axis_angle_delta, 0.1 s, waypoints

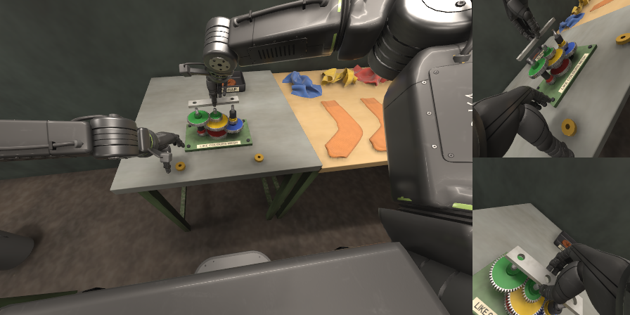R 578 1 159, 0 8 -100, 100 5 0, 23, tips 12 22 104, 17 57 105, 3 58 105, -10 57 102, -24 54 92. L 438 137 66, 0 0 -100, -95 32 0, 81, tips 13 9 103, 18 -89 104, 4 -89 105, -11 -89 102, -23 -86 87. Base. Camera 127 -9 453, 59 -8 -80, -14 -99 0

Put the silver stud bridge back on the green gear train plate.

right position: -0.1 -0.1 -1.6; rotation: 0.41 0.00 -0.91 0.6; gripper: 0.9; thumb: 0.1 1.9 -0.6; index: 0.0 -1.2 -0.3; middle: 0.0 -0.3 -0.1; ring: 0.0 -0.4 -0.1; little: 0.0 0.0 0.0
left position: 0.0 -0.2 -0.9; gripper: 5.5; thumb: 0.0 -1.8 0.1; index: 0.0 1.4 0.1; middle: 0.0 1.5 0.0; ring: 0.0 1.4 0.0; little: 0.0 0.9 0.5
base: 0.0 0.0 0.0
